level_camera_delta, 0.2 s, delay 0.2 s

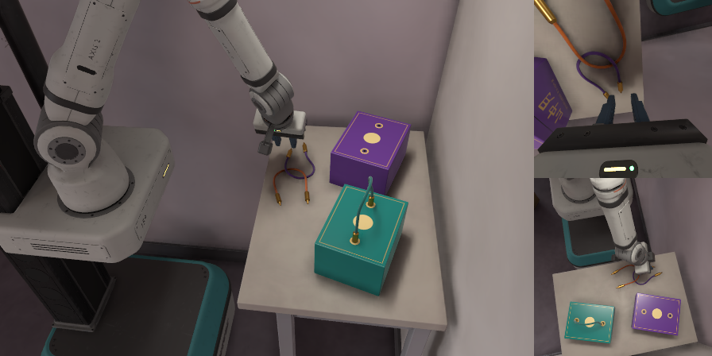R 0 742 864, 11 91 39, -96 0 26, 28. Camera 1498, -4 71 71, 100 6 0

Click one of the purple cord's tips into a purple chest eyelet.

R505532499501500500500
